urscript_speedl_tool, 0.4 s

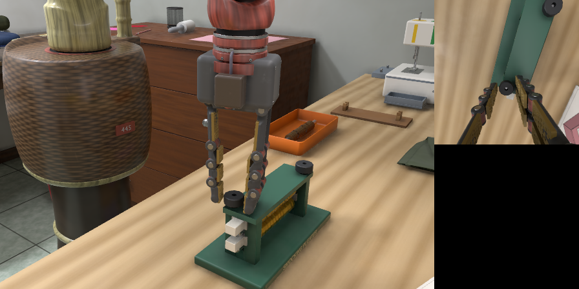R 26 268 497, -1 100 1, 95 1 -31, 35. Camera 383, 0 38 93, 100 -1 0

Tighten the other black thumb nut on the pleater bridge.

speedl(in_tool([0.000, 0.001, 0.000, -0.01, -0.01, -1.90]), a=5)
rq_move(214)
